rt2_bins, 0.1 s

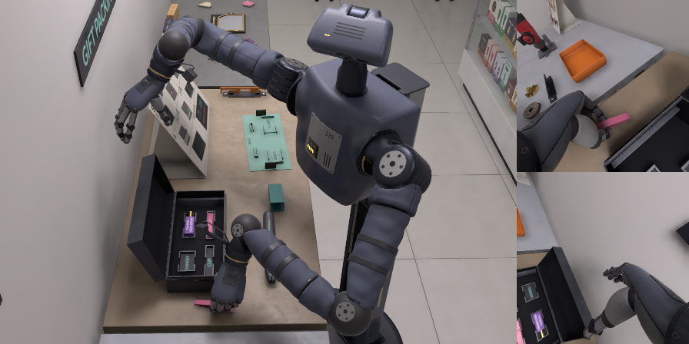R 480 -250 1227, 0 0 -100, 100 9 0, 96, tips 15 -12 123, 21 106 124, 4 106 125, -13 107 122, -28 104 102. L 478 77 897, 10 -27 -96, -66 -74 14, 2, tips 15 -35 124, 16 -60 125, 7 -44 67, -9 -40 60, -21 -40 54. Base. Camera 882 933 2112, -40 -65 -64, -85 52 1

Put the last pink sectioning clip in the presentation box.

0 128 128 128 128 128 128 0 128 128 128 128 128 128 128 128 128 128 128 128 128 128 128 128 128 137 128 128 128 255 128 128 128 128 128 128 128 128 128 128 128 128 128 128 128 128 128 128
